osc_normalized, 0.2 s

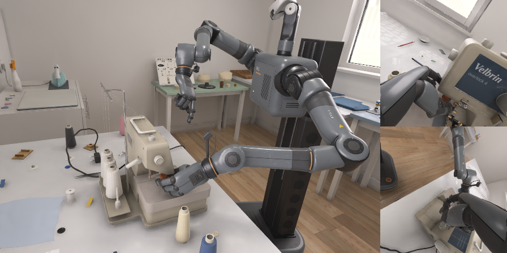R 516 145 1000, 41 -11 -91, -42 86 -30, 0, tips 35 77 95, 30 110 121, 6 40 65, -13 38 60. L 575 406 863, 59 -64 -49, -64 -74 19, 18, tips 16 -22 124, 26 -70 124, 6 -44 75, -13 -40 67. Base. Camera 605 1051 1312, -14 -91 -38, -99 12 6

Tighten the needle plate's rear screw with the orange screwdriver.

[0.000, 0.000, 0.000, 0.000, 0.000, 0.000, 1.00, 0.000, 0.000, 0.000, 0.000, 0.000, 0.000, 0.000, 0.000, 0.000, 0.000, 0.000, 0.000, 0.003, -0.001, 0.000, 0.001, 0.001, 0.094, 0.79, 0.003, -0.021, 0.000, 0.002, 0.010, 0.003, 0.000, 0.000, 0.000, 0.000, 0.000, 0.000, 0.000, 0.000, 0.000]
